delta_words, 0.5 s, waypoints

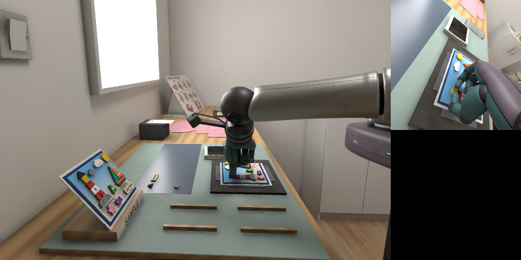R 94 275 669, 0 100 3, 18 -3 98, 2, tips 17 34 106, 18 59 108, 7 44 68, -10 41 60, -21 40 55. Base. Camera 1123, 0 22 98, 100 2 0

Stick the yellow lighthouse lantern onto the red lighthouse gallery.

R right 1 down 5 tipaway 0 open 3t500498500i500503500m500500500r500500500l500500500 B500500500
